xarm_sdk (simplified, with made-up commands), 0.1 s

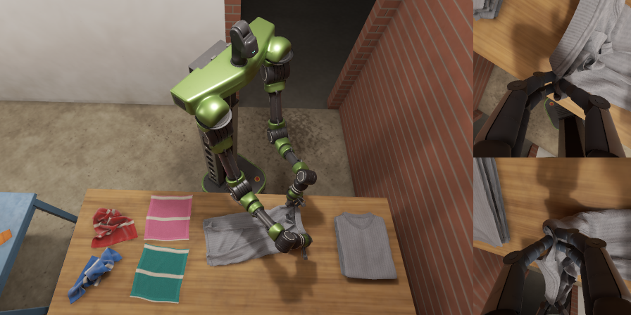R 672 -263 944, 18 21 -96, -63 -72 -28, 0, tips 0 -6 144, 12 11 145, -12 10 146. L 530 -110 942, 28 1 -96, -45 -88 -14, 0, tips 0 15 144, 12 -1 145, -12 0 146. Base. Camera 522 -634 2293, -28 36 -89, 78 62 0
right.set_servo_cartesian([671.6, -263.3, 944.0, -164.0, 0.1, -41.2])
right.set_gripper_position(0)
right.move_thumb(0.0, -5.8, 144.4)
right.move_index(11.5, 11.4, 145.4)
right.move_middle(-11.5, 9.8, 146.5)
left.set_servo_cartesian([529.7, -110.5, 942.4, -171.5, -14.0, -28.9])
left.set_gripper_position(0)
left.move_thumb(0.0, 15.2, 143.6)
left.move_index(11.5, -0.8, 144.7)
left.move_middle(-11.5, -0.2, 146.3)
base.move(0.0, 0.0, 0.0)

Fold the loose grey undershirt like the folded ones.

right.set_servo_cartesian([658.3, -280.0, 970.2, -159.7, 0.3, -41.2])
right.move_thumb(0.0, 18.6, 129.5)
right.move_index(11.5, -7.8, 137.0)
right.move_middle(-11.5, -12.3, 135.6)
left.set_servo_cartesian([512.8, -129.0, 969.9, -168.9, -17.7, -28.6])
left.set_gripper_position(2)
left.move_thumb(0.0, -8.5, 131.2)
left.move_index(11.5, 15.7, 135.2)
left.move_middle(-11.5, 20.4, 134.0)
base.move(0.1, 0.0, 0.0)
